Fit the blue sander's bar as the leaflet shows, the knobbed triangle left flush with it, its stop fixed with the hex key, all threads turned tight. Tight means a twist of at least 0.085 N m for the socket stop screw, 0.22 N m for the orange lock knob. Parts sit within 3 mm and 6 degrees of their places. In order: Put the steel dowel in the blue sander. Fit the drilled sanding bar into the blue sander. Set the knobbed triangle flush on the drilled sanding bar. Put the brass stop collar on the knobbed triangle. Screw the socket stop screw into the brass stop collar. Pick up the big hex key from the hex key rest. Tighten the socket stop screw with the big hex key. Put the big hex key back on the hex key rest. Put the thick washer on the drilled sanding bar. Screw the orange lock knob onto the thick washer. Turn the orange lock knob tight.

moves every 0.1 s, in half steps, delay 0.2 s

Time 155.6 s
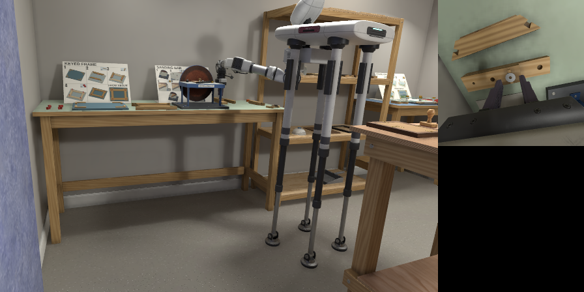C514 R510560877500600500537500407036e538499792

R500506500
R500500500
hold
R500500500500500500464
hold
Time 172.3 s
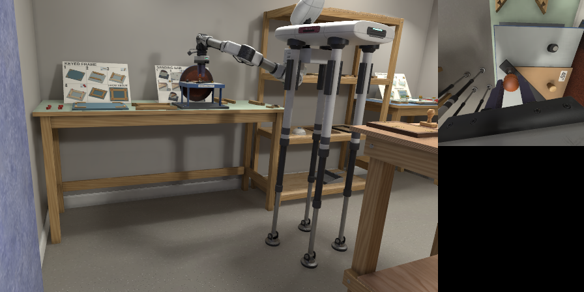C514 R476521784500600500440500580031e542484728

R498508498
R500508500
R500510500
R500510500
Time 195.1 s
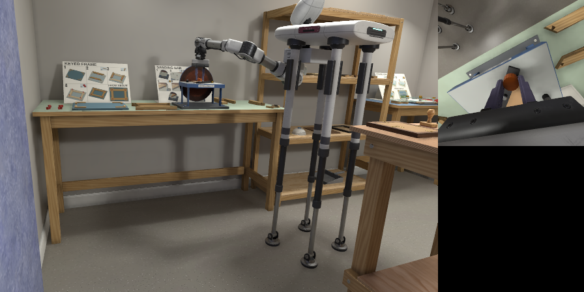C514 R474526782500600500401500486031e545479728

R500500500498602500500
R500500500500612500500
R500500500500612500500
R500500500500614500500
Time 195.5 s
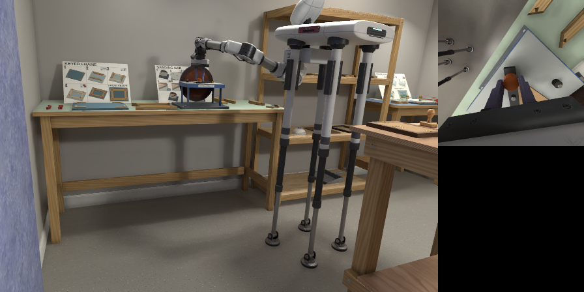C514 R474526782500600500408500539031e544481728

R500500500500614500500
R500500500500614500500
R500500500500614502500
R500500500500612502500
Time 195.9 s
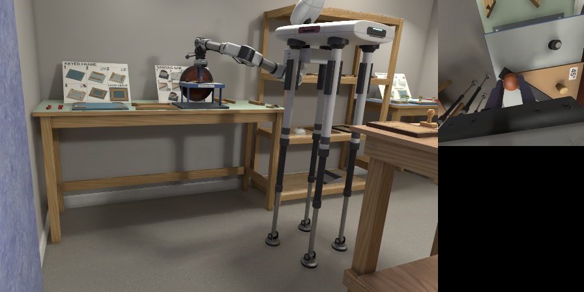C514 R474526782500600500467500594031e542484727

R500500500500612500500
R500500500500614500500
R500500500500614500500
R500500500500614500500
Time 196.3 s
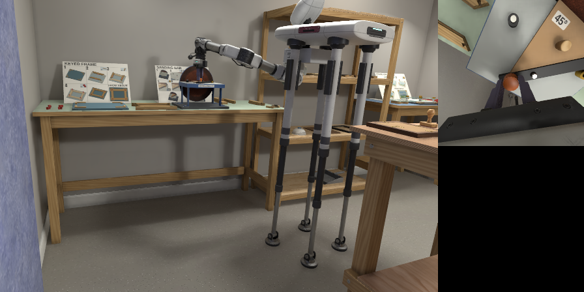C514 R474526782500600500547500588031e541487727

R500500500500614500500
R500500500500614500500
R500500500500614500500
R500500500500612500500e502494500
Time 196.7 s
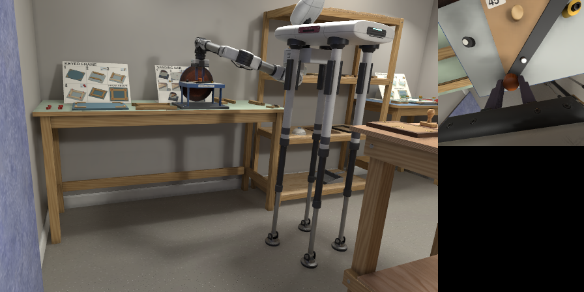C514 R474527782500600500597500524031e540490727

R500500500500612500500
R500500500500614500500
R500500500502614500500
R500500500502614500500
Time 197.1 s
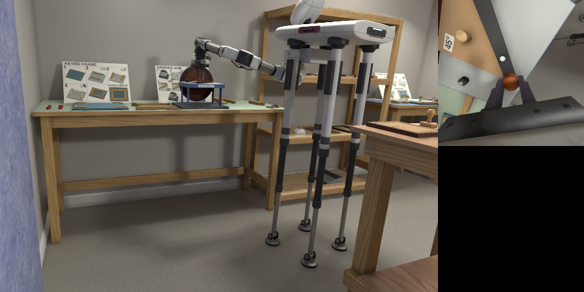C514 R474527782500600500583500444031e540490727

R500500500500614500500e502498498
R500500500502614502500e507486495
R500500500502614500500
R500500500500612500500
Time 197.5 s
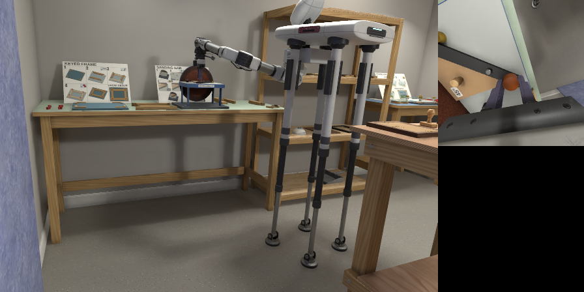C514 R474527782500600500514500401031e540492727

R500500500500588500500
R500498500500544500500
hold
hold
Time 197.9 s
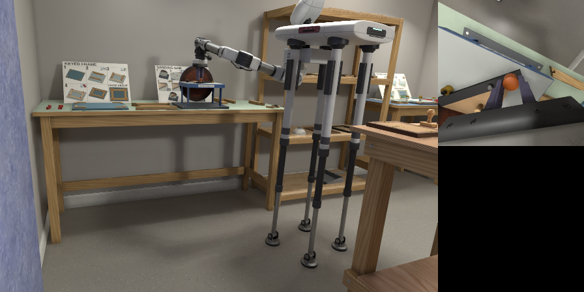C514 R474527782500600500447500415031e540492727

R500498500502500500510
R500498500502500500508
R500498500500500500500
hold
R500502500500494500500
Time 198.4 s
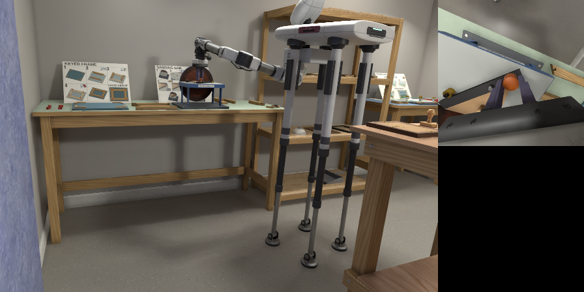C514 R474527782500600500446500416032e540492727

R500502500500456500500
R500500500500416500500
R500500500500396500500
R500500500500392500500
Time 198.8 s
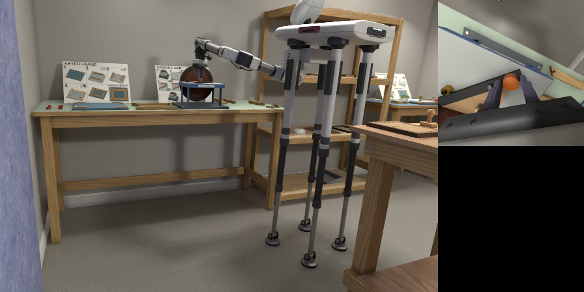C514 R474527782500600500457500410039e540491727

R500500500500392500500
R500500500502392500500
R500500500502392500500
R500498500500392500500
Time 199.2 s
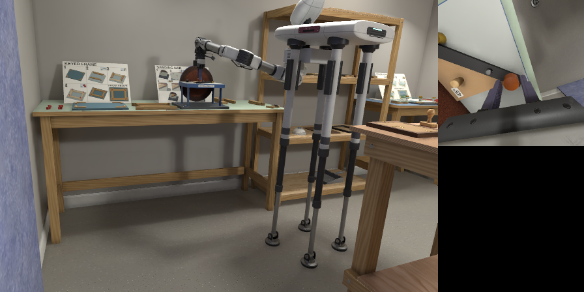C514 R474527782500600499533499405039e541489727

R500498500500394498500
R502500500500394498500
R500500500500392500500
R500500500500392500500
